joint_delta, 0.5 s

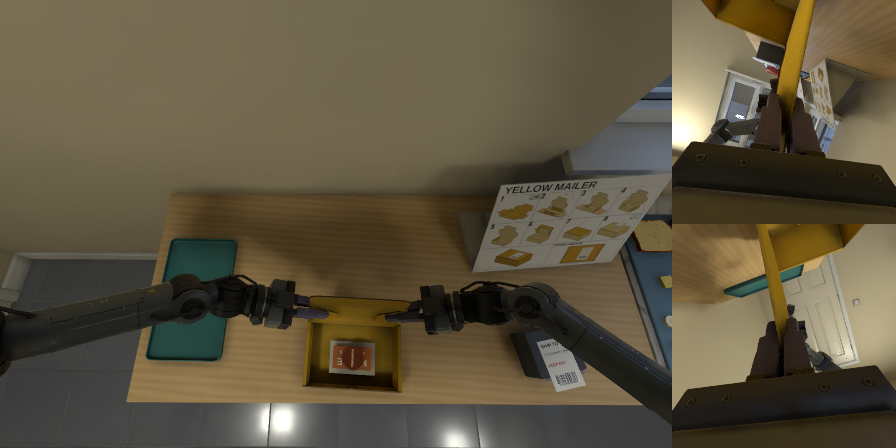R joints 9 57 -51 103 -41 27 22, 285 -124 1026, -5 93 -37, -99 0 15, 9. L joints 46 51 -103 104 -10 22 41, 293 31 1027, -9 -93 -37, 99 -3 -16, 13. Torso joints 736. Base. Head 0 69. Camera 216 0 1763, 36 0 -93, 0 -100 0

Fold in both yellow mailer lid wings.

R491502506506513491509491 L498503501507503491498492 B500500500 E501500
